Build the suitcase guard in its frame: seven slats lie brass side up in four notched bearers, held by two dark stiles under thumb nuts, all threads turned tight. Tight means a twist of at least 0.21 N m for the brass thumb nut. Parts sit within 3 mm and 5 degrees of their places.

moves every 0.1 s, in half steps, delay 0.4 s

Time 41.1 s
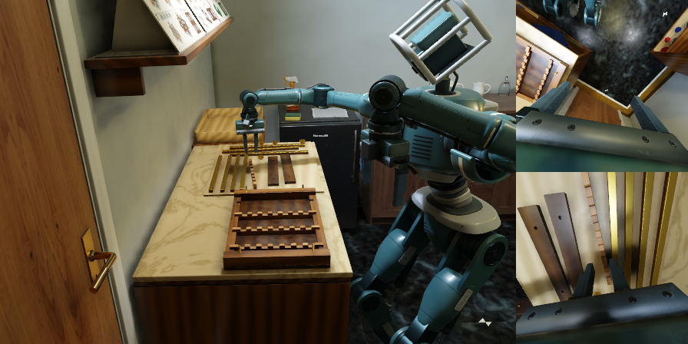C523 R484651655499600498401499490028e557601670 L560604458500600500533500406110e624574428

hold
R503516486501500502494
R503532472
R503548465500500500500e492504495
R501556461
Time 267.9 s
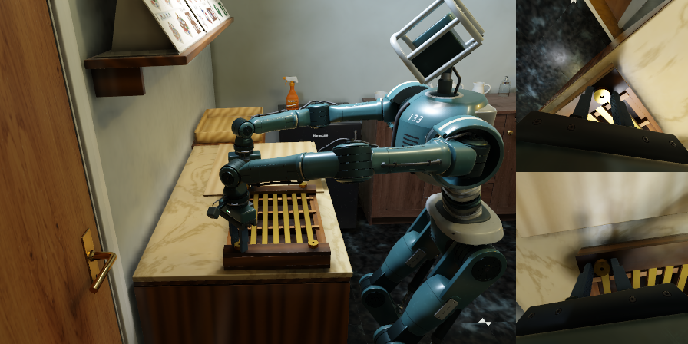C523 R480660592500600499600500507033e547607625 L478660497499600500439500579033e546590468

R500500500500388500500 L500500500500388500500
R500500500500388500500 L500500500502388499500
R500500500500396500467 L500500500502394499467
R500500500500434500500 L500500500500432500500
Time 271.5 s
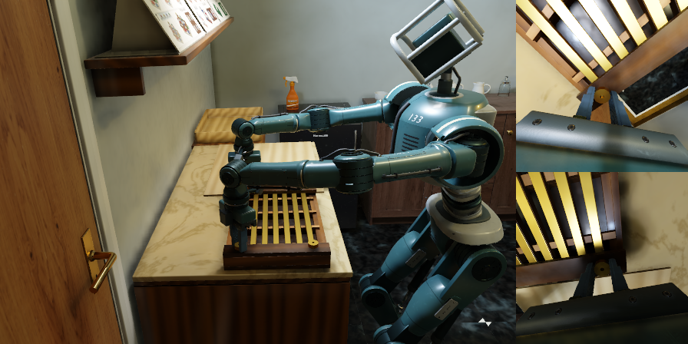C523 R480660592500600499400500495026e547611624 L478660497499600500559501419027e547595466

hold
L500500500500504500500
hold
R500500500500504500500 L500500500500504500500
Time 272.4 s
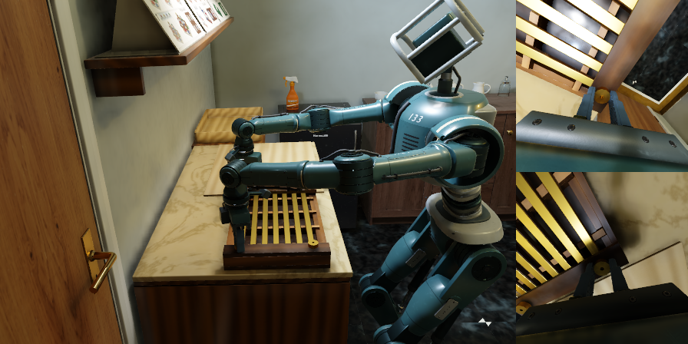C523 R480660592500600499405500532027e547611624 L478660497499600500525501403026e547596466

hold
R500500500500540500500 L501500502500544500500
R500500500500574500500 L501500502499576498500
R500500500500560500500e500498500 L500500500500560500500
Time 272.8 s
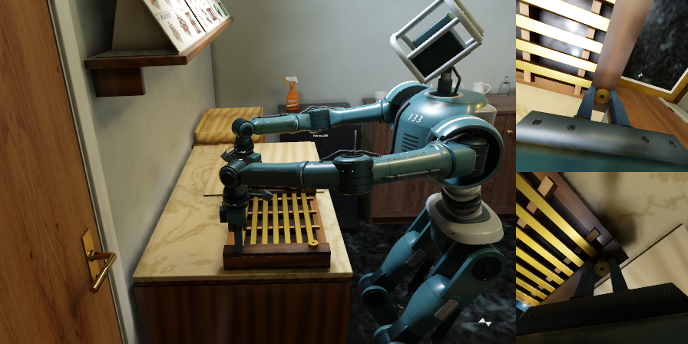C523 R480660592500600499414500551025e547612624 L478660497499600500506501400025e547596466

hold
R502500499500508500500
hold
hold
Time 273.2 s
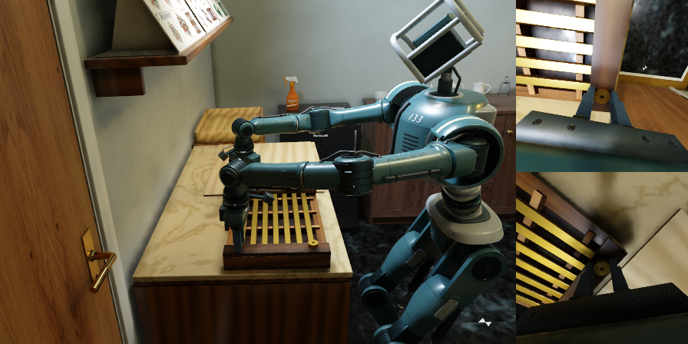C523 R480660592500600499429500571027e547613623 L478660497500600500480500402027e547597466

R500500500500502500511 L500500500500502500511
hold
hold
hold
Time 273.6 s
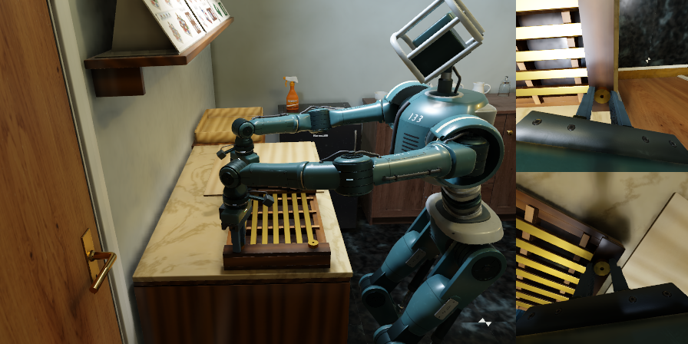C523 R480660592500600500437500578027e547612624 L478660497499600501471500404027e547597466

R502496499500500500522 L500494500500500500522
R502470499 L502472499
R506442501500494500500 L507448500
R524434504500482500500 L531434499e515454469
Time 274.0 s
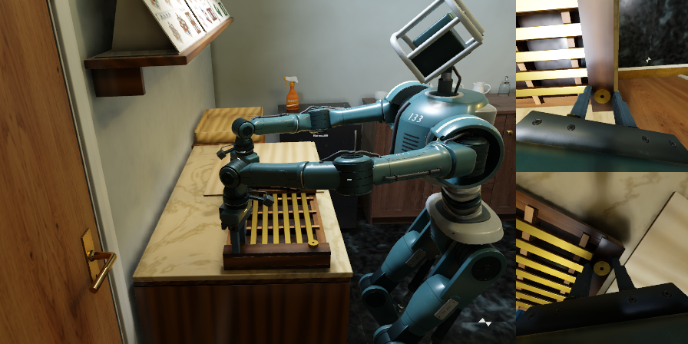C523 R480660592500600500438500578038e547612624 L478660497499600501470500405038e547597466

R545444507500470500500 L557434499500498500500
R555458507500464500500 L579444496
R557470506500462500500 L592454498
R559478507501460497500 L596460497
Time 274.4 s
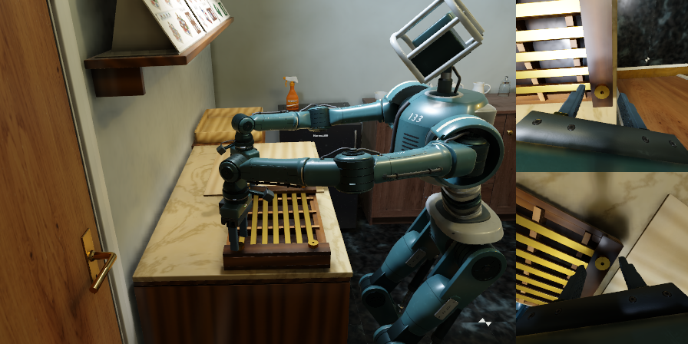C523 R480654592500600499436500577060e547610624 L479655497499600501470500405060e547594465

R559480507501460497500e519496545 L594464498
R558478505499460498500e522482548 L580470498
R558478505500462500500e524468551 L561476498
R558478508500462500500e524460549 L533488500
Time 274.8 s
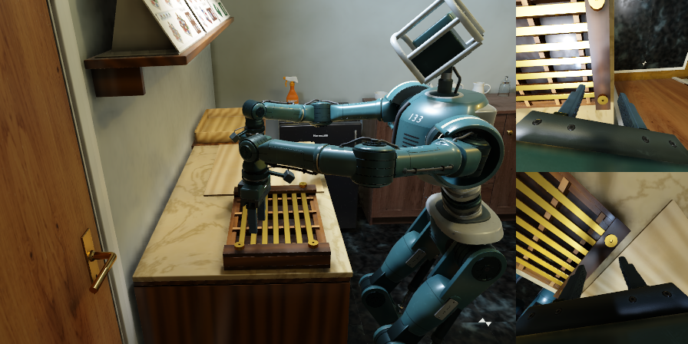C523 R491644593499600500419499559060e550609635 L494643496498600500471500404060e555585451

R558480508501462497500e522458541 L512498500
R549482506501466497500e518466531
R538486504501474497500e515480523
R522490500499484498500e509486513
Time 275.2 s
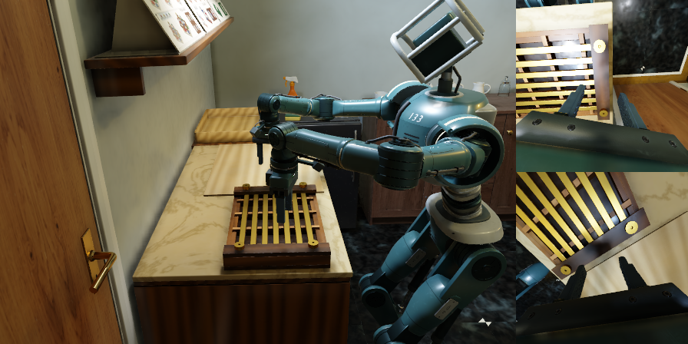C523 R504639594499600500406499533060e555606645 L511636496498600500471500404060e564581441

R508498502
hold
hold
hold
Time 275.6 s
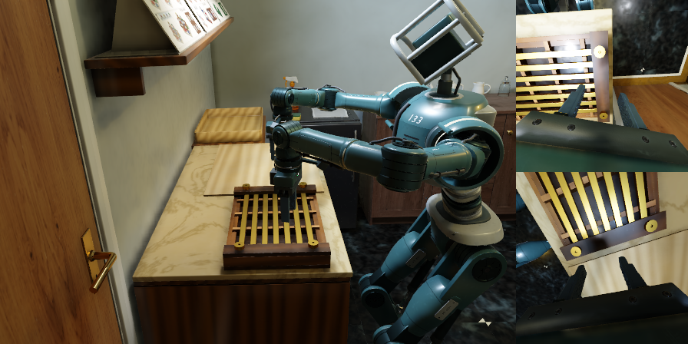C523 R514636596499600500400499510060e559599653 L512636496499600500471500404060e564582441

hold
hold
hold
hold
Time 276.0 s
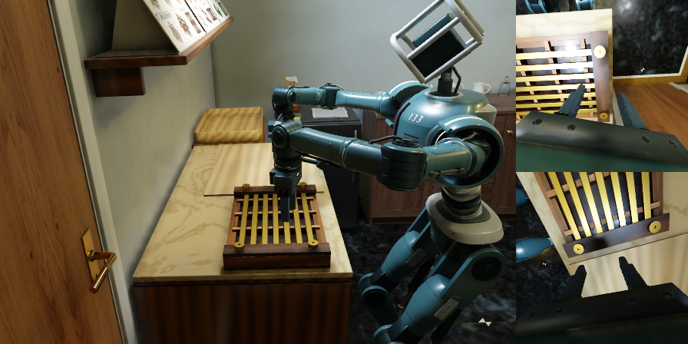C523 R515635596500600500400500507060e560598653 L512636496499600500471500404060e564581441

hold
hold
hold
hold
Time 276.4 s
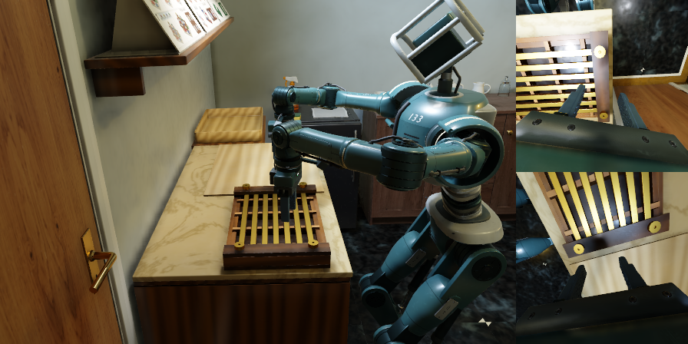C523 R515635596500600500400500507060e560598653 L512636496499600500471500404060e564581441

hold
hold
hold
hold
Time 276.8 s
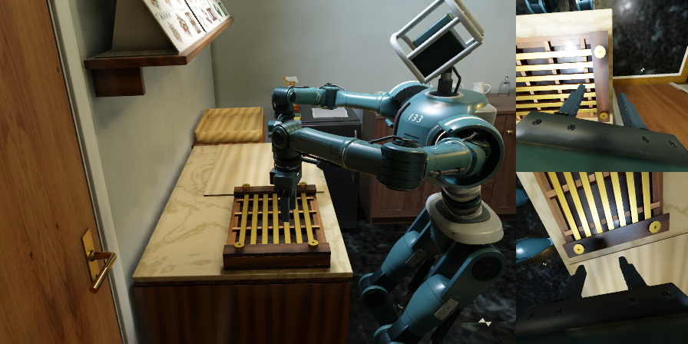C523 R515635596500600500400500507060e560598653 L512636496499600500471500404060e564581441

done
